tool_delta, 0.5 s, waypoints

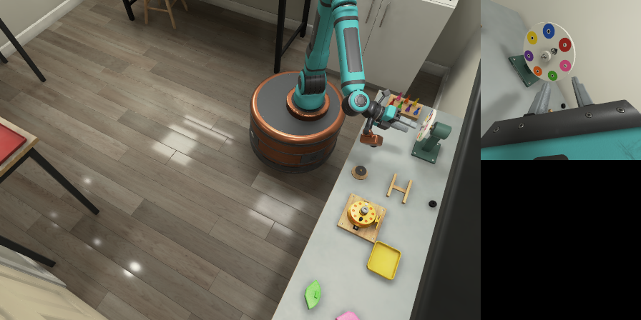R 606 990 744, 91 27 -32, 15 -92 -36, 43. Base. Camera 1952, -3 85 52, 100 3 0

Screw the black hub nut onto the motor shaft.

R380527582577502495500 B500500500
